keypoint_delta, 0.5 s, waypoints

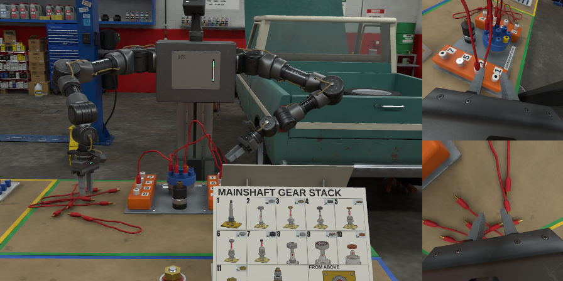R -449 608 1500, -1 100 -8, -32 -8 -94, 34. L 90 545 1741, -77 60 -24, -27 3 96, 34. Base. Camera 697, 1 26 96, 100 -2 0

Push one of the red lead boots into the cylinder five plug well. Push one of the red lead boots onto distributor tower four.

R516545439405476545412484542 L491542454581569541566572538 B500500500
